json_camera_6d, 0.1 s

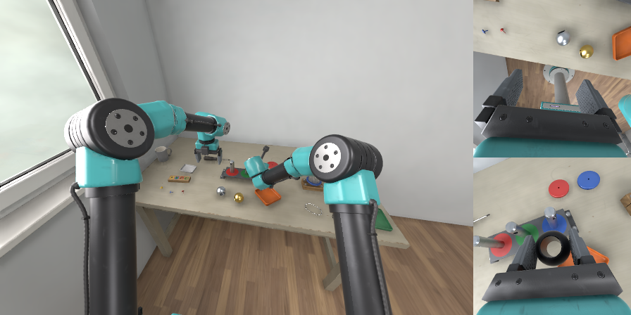R 138 56 894, 30 9 95, 93 21 -31, 55. L -132 10 764, 0 82 57, 99 9 -13, 94. Camera 719, 0 -82 -57
{"right": {"position": [0.138, 0.056, 0.894], "rotation": [0.231, -0.973, 0.018, 0.927, 0.214, -0.308], "gripper": 0.055}, "left": {"position": [-0.132, 0.010, 0.764], "rotation": [0.155, -0.567, 0.809, 0.988, 0.088, -0.128], "gripper": 0.094}}

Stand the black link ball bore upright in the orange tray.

{"right": {"position": [0.165, 0.103, 0.878], "rotation": [0.268, -0.963, 0.010, 0.901, 0.247, -0.357], "gripper": 0.045}, "left": {"position": [-0.132, 0.010, 0.764], "rotation": [0.155, -0.567, 0.809, 0.988, 0.089, -0.128], "gripper": 0.094}}
